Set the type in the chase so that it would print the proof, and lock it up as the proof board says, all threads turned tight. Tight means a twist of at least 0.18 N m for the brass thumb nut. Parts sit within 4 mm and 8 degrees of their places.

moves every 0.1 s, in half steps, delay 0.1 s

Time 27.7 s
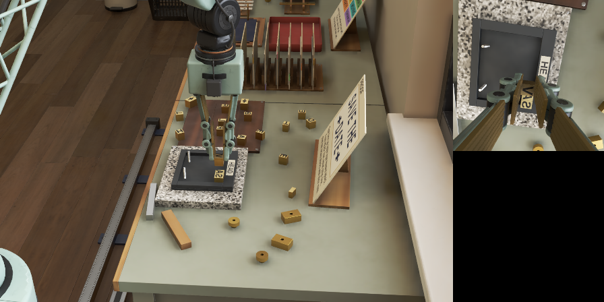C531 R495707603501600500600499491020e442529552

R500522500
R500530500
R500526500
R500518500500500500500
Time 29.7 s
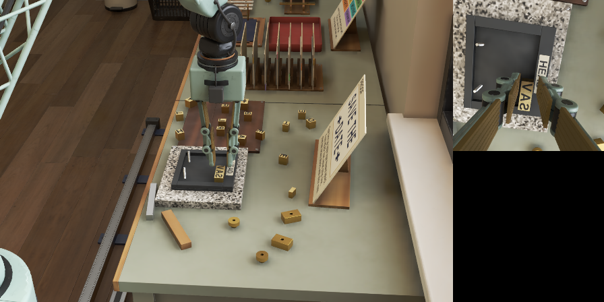C531 R497708603501600501600500491029e444531553

R546498572
R561502591
R568506602500502500500
R569506604
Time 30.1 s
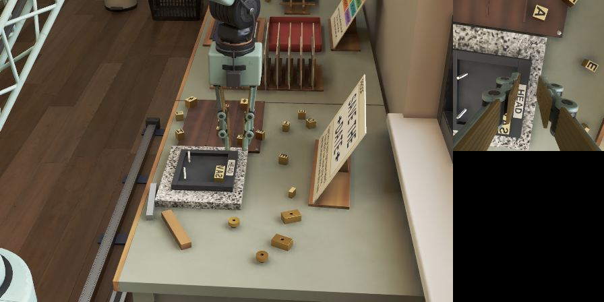C531 R511708624499600499599501490029e451540564

R567504604
R569504604
R569506604
R569508606
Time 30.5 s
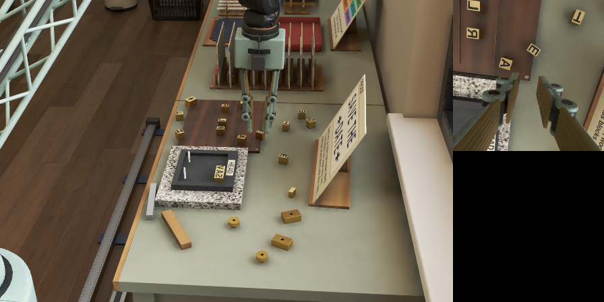C531 R524709644498600498599501490029e459554577

R569506606503502495500
R569506606
R569508606
R568508602506502497500
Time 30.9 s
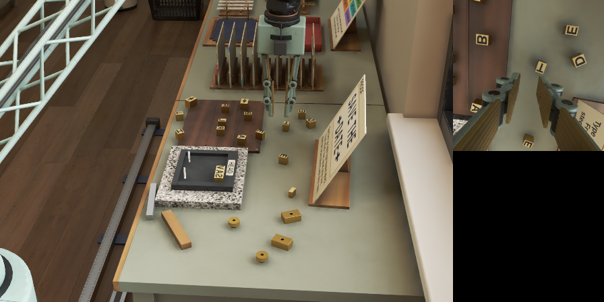C531 R540710669498600497599501489029e468574590

R563506594
R558506585
R546506570
R536506554
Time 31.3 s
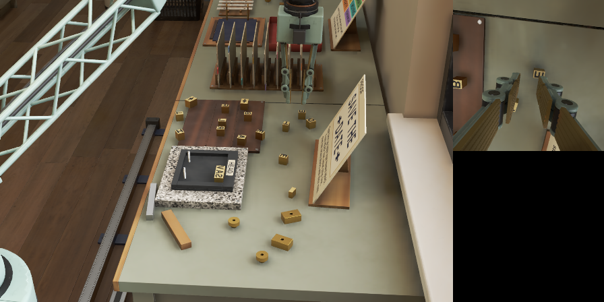C531 R551710686498600498599501488029e475597601

R520504532
hold
R503500504
hold
